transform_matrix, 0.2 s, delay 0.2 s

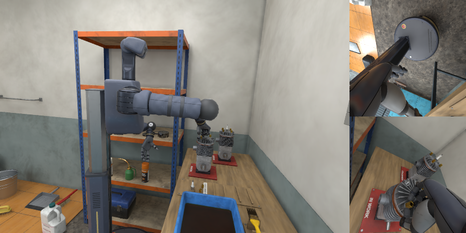R 519 79 253, 0 -1 -100, 69 73 -1, 9, tips 18 30 106, 18 64 108, 6 43 70, -10 40 61, -22 40 55. L 199 149 119, 26 -88 -40, 57 -20 80, 96, tips 15 12 123, 21 -106 124, 4 -106 125, -13 -107 122, -28 -104 102. Base. Camera 116 -969 602, 20 96 -18, 98 -19 5
right matrix: -0.726 0.688 -0.001 0.519 0.688 0.726 -0.013 0.079 -0.009 -0.010 -1.000 0.253; gripper: 0.009; thumb: 0.018 0.030 0.106; index: 0.018 0.064 0.108; middle: 0.006 0.043 0.070; ring: -0.010 0.040 0.061; little: -0.022 0.040 0.055
left matrix: 0.780 0.570 0.259 0.199 0.437 -0.199 -0.877 0.149 -0.448 0.797 -0.404 0.119; gripper: 0.096; thumb: 0.015 0.012 0.123; index: 0.021 -0.106 0.124; middle: 0.004 -0.106 0.125; ring: -0.013 -0.107 0.122; little: -0.028 -0.104 0.102
base: 0.000 0.000 0.000

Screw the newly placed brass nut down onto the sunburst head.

right matrix: -0.983 0.186 0.006 0.521 0.186 0.983 -0.007 0.080 -0.007 -0.006 -1.000 0.254; gripper: 0.003; thumb: 0.018 0.034 0.106; index: 0.019 0.059 0.108; middle: 0.006 0.043 0.075; ring: -0.010 0.040 0.066; little: -0.021 0.039 0.059
left matrix: 0.780 0.569 0.259 0.199 0.437 -0.199 -0.877 0.150 -0.448 0.798 -0.404 0.119
